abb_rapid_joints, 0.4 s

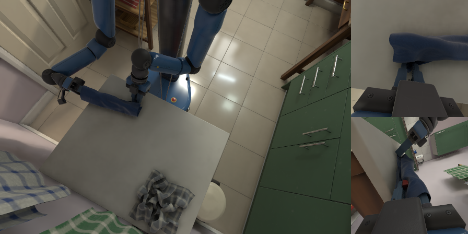R joints 18 10 84 92 -111 -168, 467 -120 815, -5 100 1, 14 -1 99, 28. L joints -36 -4 136 -15 -112 28, 389 56 797, 41 0 -91, -1 -100 0, 16. Torso joints 515. Base. Camera 606 305 1521, -30 -6 -95, -44 89 8
T_ROB_R: MoveAbsJ [17.7,9.9,83.9,92.2,-110.5,-167.6], vmax, fine, tool0;
T_ROB_R: g_MoveTo 27.7;
T_ROB_L: MoveAbsJ [-36.2,-4.3,136.5,-14.9,-111.6,27.8], vmax, fine, tool0;
T_ROB_L: g_MoveTo 16.5;
Set_torso [515.0];
Set_base [0.0,0.0,0.0];

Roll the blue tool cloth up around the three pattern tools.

T_ROB_R: MoveAbsJ [17.7,10.0,83.9,92.3,-110.5,-167.6], vmax, fine, tool0;
T_ROB_R: g_MoveTo 23.6;
T_ROB_L: MoveAbsJ [-35.6,-4.3,136.4,-14.4,-111.8,27.6], vmax, fine, tool0;
T_ROB_L: g_MoveTo 7.6;
Set_base [0.0,-0.2,0.0];
